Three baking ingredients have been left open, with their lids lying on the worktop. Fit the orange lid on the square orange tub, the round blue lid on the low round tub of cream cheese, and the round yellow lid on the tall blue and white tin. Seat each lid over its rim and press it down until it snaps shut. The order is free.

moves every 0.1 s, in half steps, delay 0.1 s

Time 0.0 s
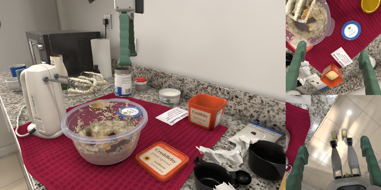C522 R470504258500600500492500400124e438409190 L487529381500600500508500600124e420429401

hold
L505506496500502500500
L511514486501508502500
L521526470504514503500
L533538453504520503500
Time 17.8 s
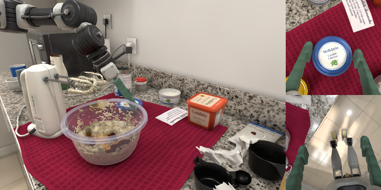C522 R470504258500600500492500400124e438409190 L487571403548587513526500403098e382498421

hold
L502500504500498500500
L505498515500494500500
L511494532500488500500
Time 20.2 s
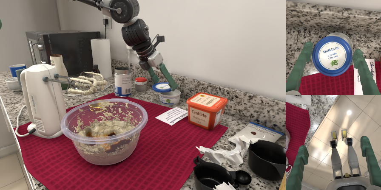C522 R470504258500600500492500400124e438409190 L523565432546582533559499419098e420469415

L514514502
L505516502501500497500
L501516502
L504508503
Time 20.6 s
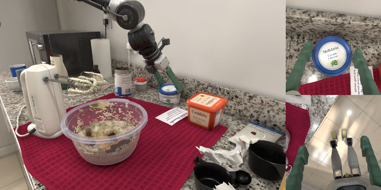C522 R470504258500600500492500400124e438409190 L528568433549580534558499419098e425469413

L506504504498502501500
L504508505494502510500
L504512503488500517500
L503510501491498513500
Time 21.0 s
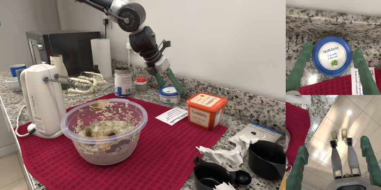C522 R470504258500600500492500400124e438409190 L529570434547582532557499418098e427468412

L500506500
L497504499
hold
hold
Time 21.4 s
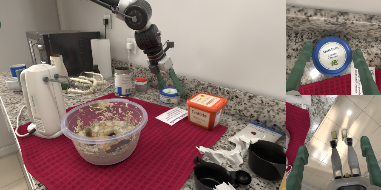C522 R470504258500600500492500400124e438409190 L529571434542586529558499419098e431467410

hold
L500510500
L503516501
L504520503
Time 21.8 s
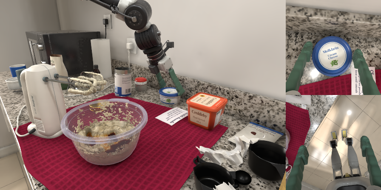C522 R470504258500600500492500400124e438409190 L529571434542586529558500419098e432467410

L504526503
L504528503
L504524503
L501514502
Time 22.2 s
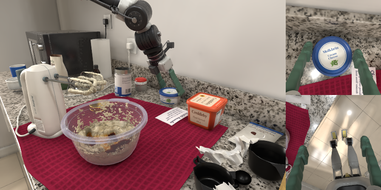C522 R469504257501600500492500400124e438409190 L529571434542586530558500419098e433468409

L497500499
L497490499
L497484499
L499484498
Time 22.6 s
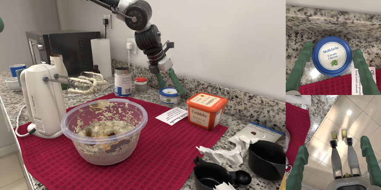C522 R470504258500600500492500400124e438409190 L529571434541586529558499419098e431467410

hold
hold
hold
hold
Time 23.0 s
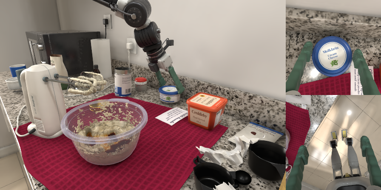C522 R470504258500600500492500400124e438409190 L529569434542586529558499419098e431467410

hold
L499504498
L499512498500500500519
L500510500
